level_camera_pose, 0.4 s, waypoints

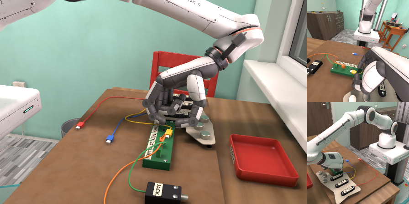R 57 295 531, -13 89 -45, -97 -1 25, 9, tips 25 45 155, 25 89 156, 9 62 105, -14 57 93, -30 55 85. Base. Camera 1106, 2 40 92, 100 -6 0
R514574383487589455403499525009t500500500i500500500m500500500r500500500l500500500 B500500500

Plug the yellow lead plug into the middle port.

R513576381488588455403499522009t500500499r500501499l500500499
